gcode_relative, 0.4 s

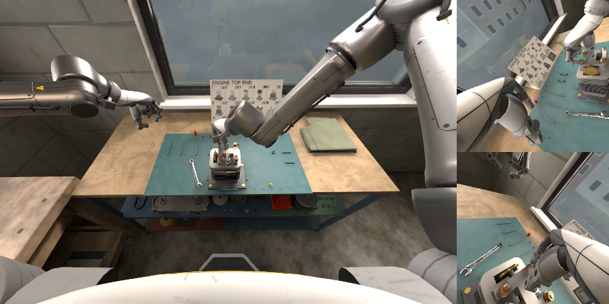R 555 32 210, 2 3 -100, 86 50 3, 1, tips 17 37 122, 19 62 123, 7 47 71, -10 44 63. L 581 287 297, 0 0 -100, -81 58 0, 13, tips 16 -30 123, 18 -72 124, 7 -47 80, -11 -44 71. Base. Head 0 50. Camera 133 1 668, 64 0 -77, 0 -100 0

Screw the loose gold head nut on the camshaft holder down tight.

T1 G91 G1 X0.5 Y1.7 Z0.1 A0.3 B-0.1 C28.8 S2.9
T1 M100 (thumb) -0.4 -8.0 2.2
T1 M100 (index) -0.5 5.8 2.7
T1 M100 (middle) 0.0 0.0 1.8
T1 M100 (ring) 0.0 -0.3 1.6
T2 G91 G1 X0.0 Y-0.2 Z0.1 A0.0 B0.0 C0.0 S12.9
M100 (base) -0.1 0.1 0.0
